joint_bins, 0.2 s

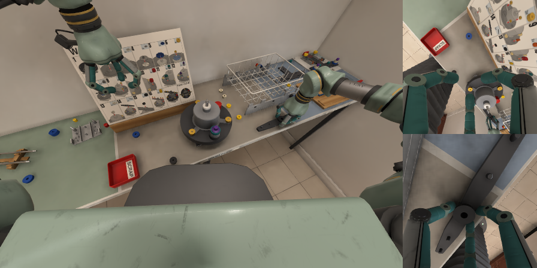R joints 84 61 -101 87 -117 87 -21, 495 -433 16, 0 0 -100, -93 -36 0, 38, tips 0 -39 147, 17 11 147, -18 11 147. L joints 113 45 -90 109 -112 124 40, 440 218 291, 0 -1 -100, 95 31 -1, 44, tips 0 30 132, 26 -15 132, -26 -15 132. Torso joints 396. Base. Camera 95 -4 557, 53 -2 -85, -4 -100 0

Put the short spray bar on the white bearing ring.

128 128 128 128 128 128 128 36 128 127 129 125 126 128 130 126 128 128 128 128 128 128 128 128 78 128 128 128 128 128 128 128 128 128 128 128 128 128
